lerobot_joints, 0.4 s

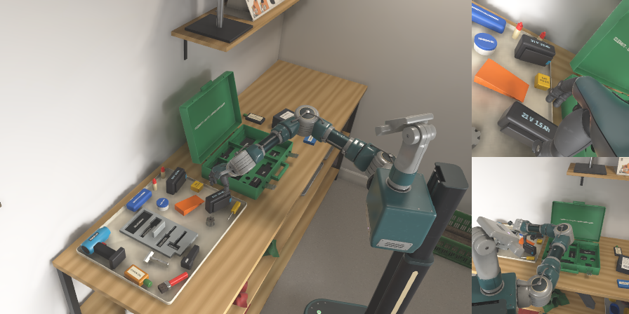R joints 101 32 -109 86 63 -83 101, 656 -159 116, 1 0 -100, 73 -68 1, 62, tips 15 8 124, 24 85 126, 7 85 125, -10 40 65, -21 39 59. Torso joints 624. Base. Camera 491 1090 1284, 7 -78 -62, -99 -14 7
{"j1.pos": 101.1, "j2.pos": 32.2, "j3.pos": -108.8, "j4.pos": 86.5, "j5.pos": 62.6, "j6.pos": -83.0, "j7.pos": 101.1, "grip.pos": 65, "thumb_x.pos": 15.3, "thumb_y.pos": 8.1, "thumb_z.pos": 124.3, "index_x.pos": 23.8, "index_y.pos": 85.3, "index_z.pos": 125.5, "middle_x.pos": 6.5, "middle_y.pos": 85.4, "middle_z.pos": 125.1, "ring_x.pos": -9.8, "ring_y.pos": 39.9, "ring_z.pos": 65.5, "little_x.pos": -21.1, "little_y.pos": 39.0, "little_z.pos": 59.5, "t1.pos": 624.3, "forward.pos": 0.0, "left.pos": 0.0, "turn_left.pos": 0.0}

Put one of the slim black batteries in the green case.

{"j1.pos": 100.6, "j2.pos": 32.2, "j3.pos": -108.9, "j4.pos": 86.7, "j5.pos": 62.0, "j6.pos": -82.6, "j7.pos": 101.6, "grip.pos": 65, "thumb_x.pos": 15.3, "thumb_y.pos": 7.9, "thumb_z.pos": 124.3, "index_x.pos": 23.8, "index_y.pos": 84.6, "index_z.pos": 125.5, "middle_x.pos": 6.5, "middle_y.pos": 84.7, "middle_z.pos": 125.1, "ring_x.pos": -9.8, "ring_y.pos": 39.9, "ring_z.pos": 65.6, "little_x.pos": -20.9, "little_y.pos": 39.6, "little_z.pos": 58.6, "t1.pos": 624.3, "forward.pos": 0.0, "left.pos": 0.0, "turn_left.pos": 0.0}
